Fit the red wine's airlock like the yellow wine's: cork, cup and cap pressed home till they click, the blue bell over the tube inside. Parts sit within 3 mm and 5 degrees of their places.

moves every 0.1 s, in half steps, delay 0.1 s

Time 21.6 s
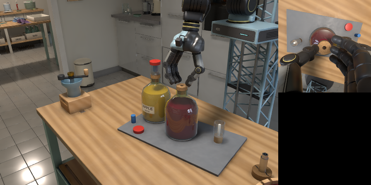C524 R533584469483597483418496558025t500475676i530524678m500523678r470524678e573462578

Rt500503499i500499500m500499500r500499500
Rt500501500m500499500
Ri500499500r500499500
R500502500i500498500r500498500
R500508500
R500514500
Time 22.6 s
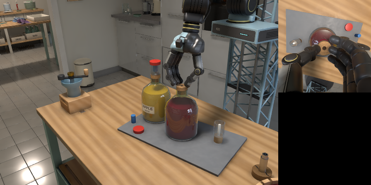C524 R533585469482597483418495558019t500477676i530520678m500520676r470520678e573462577

R502532500e493514495
Rm500500502e493514495
Rm500500503
hold
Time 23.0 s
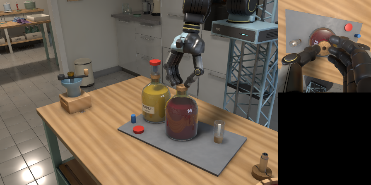C524 R533585469482597483418495558020t500477676i530520678m500520676r470520678e574462577

hold
R502504500t500495500i500505500m500506504r500505500
R504478499t500490500i500508500m500512504r500508500
R515456492t500487500i500511500m500517503r500511500
R531444485t500488500i500511500m500515500r500511500
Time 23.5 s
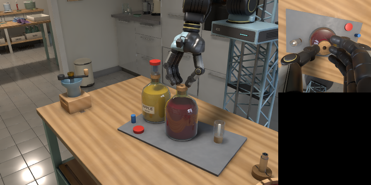C524 R533582468482597483418495557032t500472676i530526678m500527680r470526678e574461578

R560480469t500490499i500510500m500509498r500510500e530488479
R582522457t500494500m500503498e536502457
R591548452498496502500e534510453
R587552454493494503500e534510457
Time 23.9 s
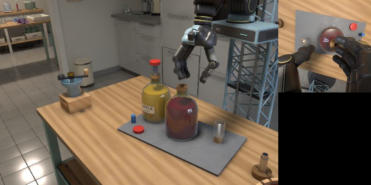C524 R547581461483597483418496557053t500461676i530536678m500538678r470536678e581460571

R580562461491492505500e534514457
R573576466489490504500e531518459
R551588476489490504500e523524459
R528590489489490504500
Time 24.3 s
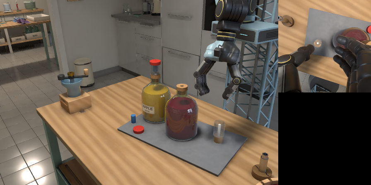C524 R563595452482595476415497552054t500460676i530537678m500537678r470537678e587464562

R511578498491494505500
R502560502493496503500
R500530502
hold
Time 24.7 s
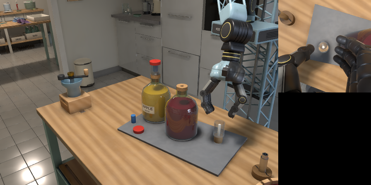C524 R566610451481593470413497549054t500460676i530537678m500537678r470537678e588469557

hold
hold
R498500502
hold
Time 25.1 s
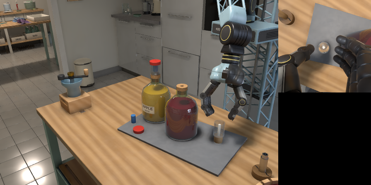C524 R566610451481593470413498549054t500460676i530537678m500537678r470537678e588469557

R496500501
hold
hold
hold
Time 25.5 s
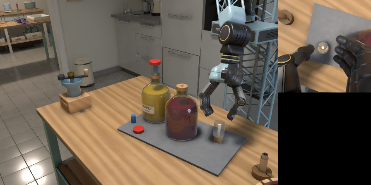C524 R565610452481593470413498549054t500460676i530537678m500537678r470537678e588469558

R502516500
R504534501t500502500i500499500m500498500r500499500
R502544500t500505500i500495500m500495500r500495500
R502540500t500509500i500492500m500491500r500492500
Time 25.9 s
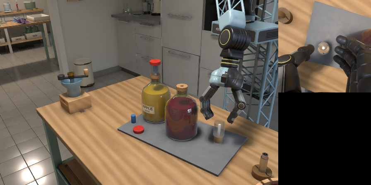C524 R566616451481593470413498548051t500462676i530536678m500536678r470536678e588472555

R500532502t500510500i500490500m500490500r500490500
R500522502t500503499i500499500m500499500r500499500e508510487
R500512502t500501500i500500501m500499500r500500501
Ri500498500r500498500
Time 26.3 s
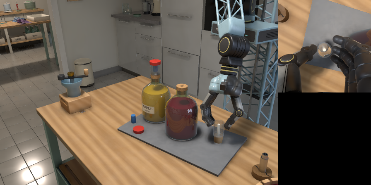C524 R566621452481593470413498548039t500468676i530530678m500530678r470530678e589475553

Rt500502500i500499500r500499500
Rt500504499i500498499m500498499r500498499
hold
Rt500504499i500499499m500497499r500499499
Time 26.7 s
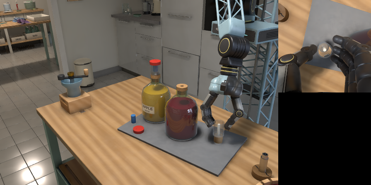C524 R566621452481593470413498548037t500469675i530528678m500529678r470528678e589475552

Ri500499500r500499500
hold
R502498500
hold
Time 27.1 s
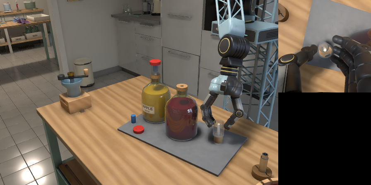C524 R566621452481593470413498548036t500470675i530527678m500530678r470527678e589475553

hold
R500500500
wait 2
R500480500
R500458500
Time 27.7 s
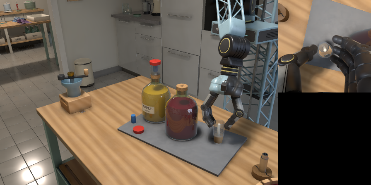C524 R566620451481593470413498549036t500470675i530527678m500530678r470527678e589474553

R500428500500502500500
R500408500e504452535
R498394502500504500500
R493388505
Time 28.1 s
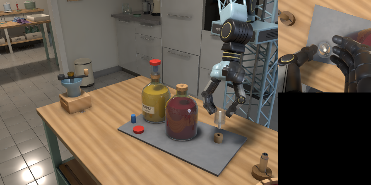C524 R566602452480593470414497550036t500470675i530527678m500530678r470527678e590464560

R484388511502504498500
R474392520502506498500e497450554
R461400530e496452558
R451408540500504500500
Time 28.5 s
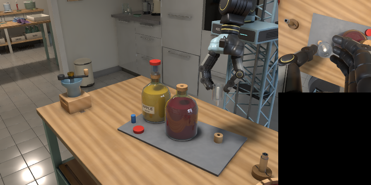C524 R561579456479593471415497553036t500470675i530527678m500530678r470527678e589453572

R433426552
R423442560500504498500
R421460562500504498500
R425472558e479484551
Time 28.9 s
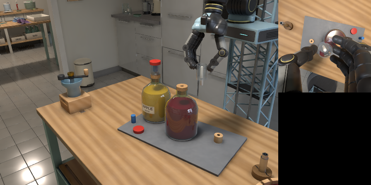C524 R546566468478593471417498555036t500470675i530527678m500530678r470527678e584447586

R441492547
R460508532
R479510515500502500500
hold
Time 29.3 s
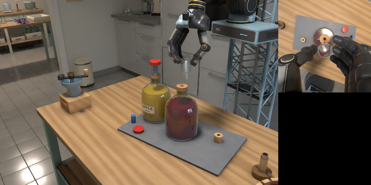C524 R536566475478593471417498556036t500470675i530527678m500530678r470527678e581446591

hold
R492502485506500503500
R483504471510500504500
R484510465510500504500
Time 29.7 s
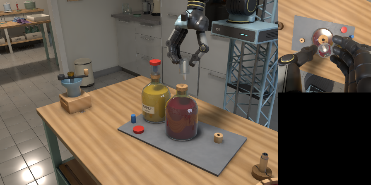C524 R535567472477594475417495556036t500470675i530527678m500530678r470527678e580449587

R487512471506500503500
R494512485
R497514495
R500524502
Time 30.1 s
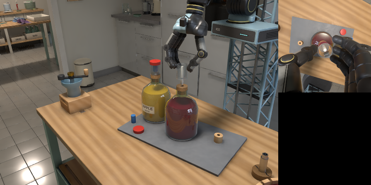C524 R533570468476594477417493556036t500470675i530527678m500530678r470527678e579453583

R500528502
R500528500
R500522500
R502512500
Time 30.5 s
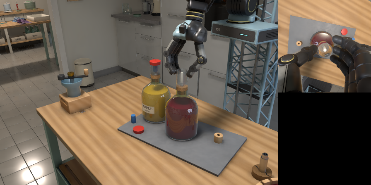C524 R533575468476594477417493556036t500470675i530527678m500530678r470527678e578455581

hold
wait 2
Rt500501500m500498500
Rt500500501m500499500
Rt500499500i500501500m500501500r500501500
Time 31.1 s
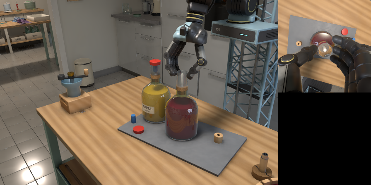C524 R533576468476594477417493556037t500470675i530527678m500530678r470527678e578455581

hold
Rt500499500i500502500m500502500r500502500
Rt500498500i500502500r500502500
Rt500497500i500503500m500502500r500503500
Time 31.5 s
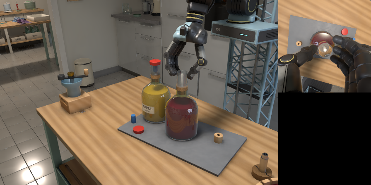C524 R533576468476594477417493556040t500469676i530529678m500532678r470529678e578455581

Ri500503500r500503500
hold
Ri500502500r500502500
R500496502t500499500
R500488502
R500478502498500498500e505490505
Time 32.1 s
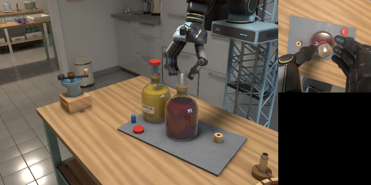C524 R533575468476594477417493556044t500466676i530532678m500533678r470532678e578455581

R500470502497502495500e502488512
R500470502497502495500t500503500i500497500m500496500r500497500
R498480502t500505500i500496500m500495500r500496500
R498490500i500496500m500495500r500496500
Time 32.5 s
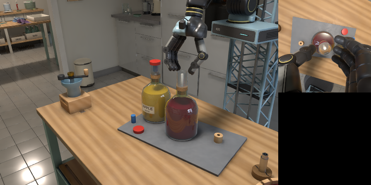C524 R533570469478594475418496557042t500467676i530531678m500531678r470531678e578453584

Rt500505500i500496500m500495500r500496500
Rt500505500i500496500m500495500r500496500
Ri500496500m500495500r500496500
Rt500504500i500496500m500495500r500496500
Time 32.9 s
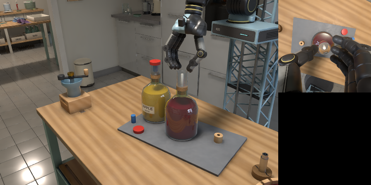C524 R533569469478594475418496557030t500473676i530526678m500525678r470526678e578453584

Rt500504500i500496500m500495500r500496500
Rt500504500i500496500r500496500
Rt500501500i500501500m500499500r500501500
Rt500503499i500499500m500498499r500499500
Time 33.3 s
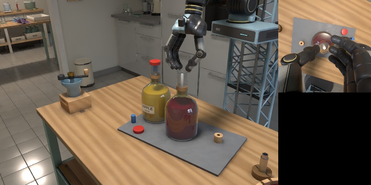C524 R533569469478594475418496557020t500477676i530522678m500520678r470522678e578453584

Rt500501500m500499500
R500502502i500500501r500500501
R500504502t500503500i500499500m500499500r500499500
R500508500m500498500
R500512500t500500501m500501500
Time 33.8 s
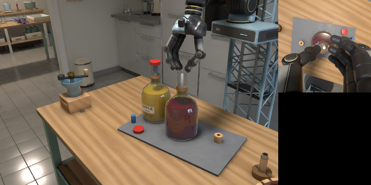C524 R533570469478594475418496557016t500479675i530522678m500519678r470522678e578453584

R500514500i500498500r500498500
R500512500
R500514502t500498500
R498516502
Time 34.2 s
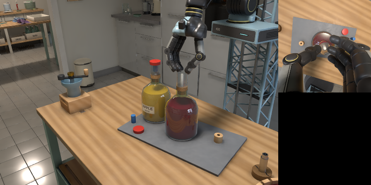C524 R533571468478594475418496557014t500480675i530520678m500517677r470520678e578453583

Rm500505502
R498514502t500497501
Rt500496502m500506503
hold
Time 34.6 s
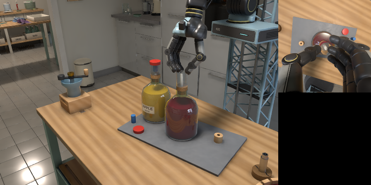C524 R534572469478594475418496557017t500478676i530520678m500518677r470520678e578454583

Rm500506503
Rt500501500m500507503
R496506501500502500500m500508503
R496508501m500509503
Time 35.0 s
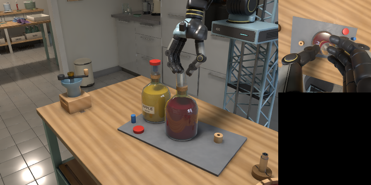C524 R534573468478594475418495557017t500477677i530520678m500517677r470520678e578454583

R495510503500504498500
R493512503m500510503
R493512503
R493512503500500500500m500512503
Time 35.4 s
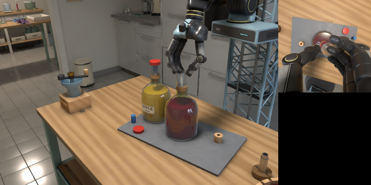C524 R534573468478594476419496558016t500477676i530520678m500516677r470520678e578454582

Rm500512504
Rm500513504
Rm500514504
R493506503
R493492503m500515504
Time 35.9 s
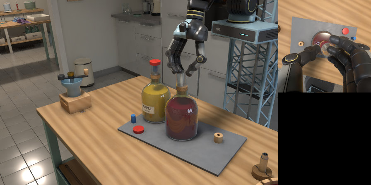C524 R534573468477594476419495558017t500477676i530520678m500517677r470520678e578454582

R493480503m500515504
R495470503m500512503r500499500
R495470503503500496500m500508502
R498474502512500488500m500503501
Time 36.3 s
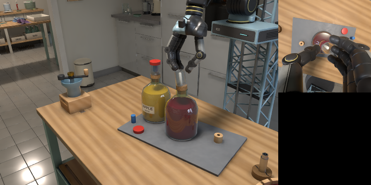C524 R533568469478595477419496558031t500477676i530520678m500531681r470520678e578453584

R500482500519500481500m500493498
R500484502522500479500m500490497e460548483
R501488506522500479500m500490497e459554481
R502490511522500479500e459558479
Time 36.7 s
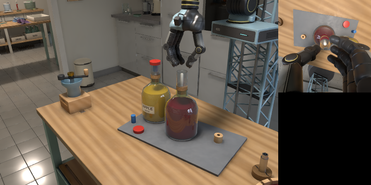C524 R534565470492599491419498558022t500477676i530520678m500523679r470519678e571461581

R504496511519500481500e467552480
R503498507512500490500e480532486
R502498502505500497500
hold
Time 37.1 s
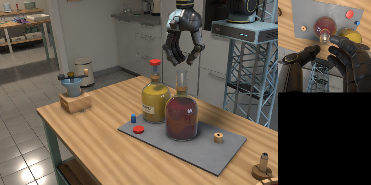C524 R534564471500600500419500558020t500477676i530520678m500520678r470519678e566468579

R500500500
hold
R500500500i500501500m500501500r500501500
R494502489502500502500t500497499i500504500m500503500r500504500
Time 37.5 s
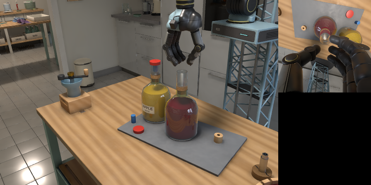C524 R534564471500600500419500558020t500477676i530520678m500520678r470520678e566468579

R488508478503500505500t500500499i500501500m500501500r500501500
R489508480t500497500i500503500m500503500r500504500
R495504491t500494500i500506500m500506500r500506500
Rt500490500i500509500m500509500r500510500
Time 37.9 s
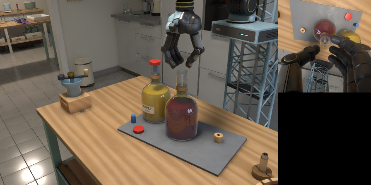C524 R532565468498600502419498558026t500475676i530524678m500524678r470524678e567472574

Rt500488500i500511500m500511500r500511500
Rt500488500i500512500m500512500r500512500
Rt500491500i500509500m500509500r500509500
Rt500494500
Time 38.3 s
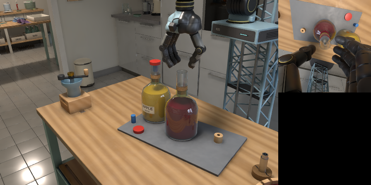C524 R532565468498600501419498558052t500462676i530537678m500537678r470537678e567472574

hold
hold
R500502502
R500516502
R500536500
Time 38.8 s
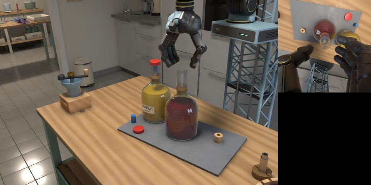C524 R532566468498600501419498558056t500459676i530539678m500539678r470539678e567472574

R500554500
R500566500
R500568502
R500566502t500501500i500499500m500499500r500499500e494520487
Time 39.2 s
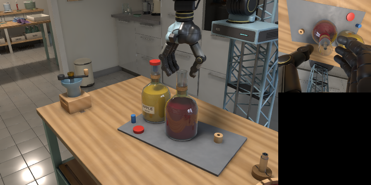C524 R532578468498600502419497558056t500459676i530539678m500539678r470539678e564477573

R500554500t500505500i500496500m500495500r500495500e498516488
R502538498t500508500i500492500m500492500r500492500e497514493
R500520502t500511500i500489500m500489500r500489500
R500508502t500502500i500499500m500499500r500499500
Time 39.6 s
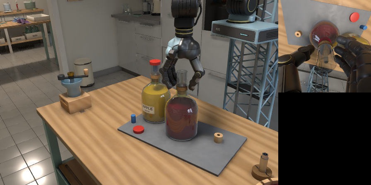C524 R532588468498600502419498558046t500464676i530534678m500533678r470534678e563481571

Rt500501500i500499500m500499500r500499500
Rt500501500i500498500m500499500r500498500
Ri500499500m500499500r500499500
Rt500505499i500498500m500498500r500498500
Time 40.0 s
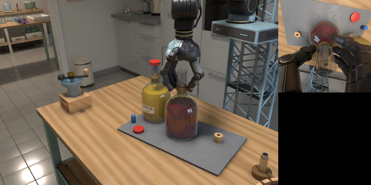C524 R532589468498600501419498558041t500467676i530530678m500531678r470530678e563481571

Rt500504499
Rt500504499i500498499m500497499r500498499
Rm500496499
hold
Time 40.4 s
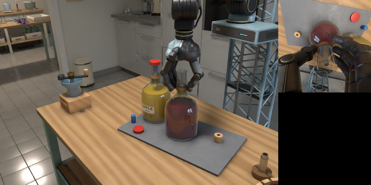C524 R532589468498600501419498558038t500470675i530529678m500531678r470529678e563481571

Ri500499500r500499500
hold
hold
R500490500
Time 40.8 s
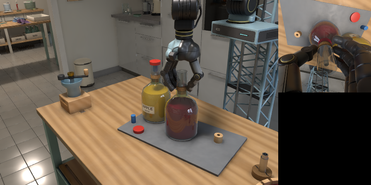C524 R532589468498600501419498558038t500470675i530528677m500531678r470528677e563481571

R500482500
R500474502
R500470502
R500468500
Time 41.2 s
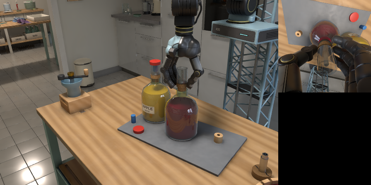C524 R532584468498600501419498558038t500470675i530528677m500531678r470527677e564478572

R500472500
R500482500
R500492500
hold
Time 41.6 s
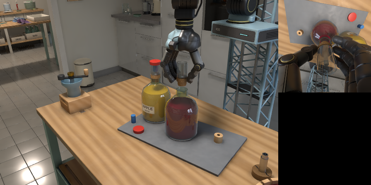C524 R532580468498600501419498558038t500470675i530528677m500531678r470527677e564477573

R500498500
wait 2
R500508500
R500518500
R500524500
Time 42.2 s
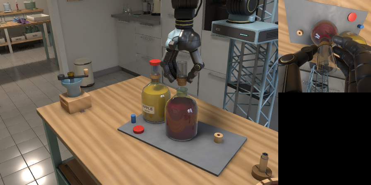C524 R532581468498600501419498558038t500470675i530528677m500531678r470527677e564478572

R500524500
R500524502
R500522502
R500518502
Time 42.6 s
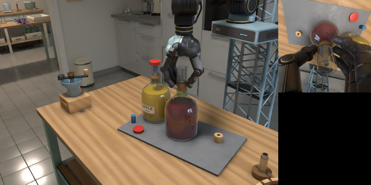C524 R532586468498600501419498558038t500470675i530528677m500531678r470527677e563480572

R500512500m500497499
R500506500t500501500m500499500
R500502500t500499500m500501500
Ri500501500r500501500
